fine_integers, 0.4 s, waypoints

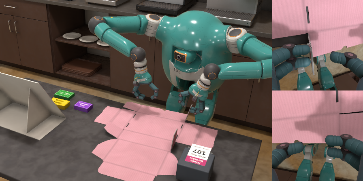R 424 -96 64, 0 23 -97, 1 -97 -23, 35, tips 0 -31 130, 12 20 128, -12 22 128. L 424 115 67, 1 -39 -92, -1 -92 39, 31, tips 0 29 129, 12 -20 128, -12 -19 128. Base. Camera 1757 503 910, -79 -39 -48, -45 89 1
42397,-9586,6410,-29089,-154,-45,3529,0,-3136,12969,1152,1971,12802,-1152,2235,12835,42415,11492,6696,27436,-134,113,3082,0,2862,12919,1151,-1984,12834,-1152,-1877,12834,0,0,0

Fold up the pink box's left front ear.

42375,-5776,6368,-27378,-151,-13,3842,0,-2976,12977,1152,2549,13056,-1152,2559,13060,42427,8791,4262,26677,-146,98,2501,0,2273,12872,1152,-1970,12961,-1151,-1836,12964,-16,-22,-7
